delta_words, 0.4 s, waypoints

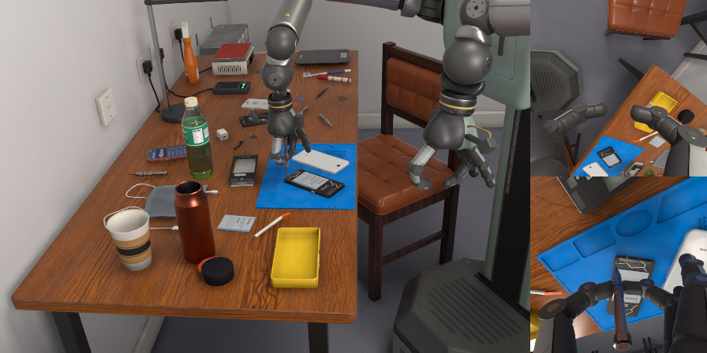R 0 701 1308, 4 100 -2, 48 0 88, 5, tips 0 -13 129, 23 81 144, 0 10 131, -23 81 144. L 266 552 884, -17 98 -8, -91 -18 -37, 26, tips 0 23 129, 23 -102 129, 0 -21 131, -23 -102 129. Base. Camera 770, -4 49 87, 100 8 0

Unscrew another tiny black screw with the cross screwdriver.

R right 1 down 1 near 4 cw 55 close 5t500521484i500501500m500467468r500501500 L right 0 open 1t500501500i500500500m500500500 B500500500
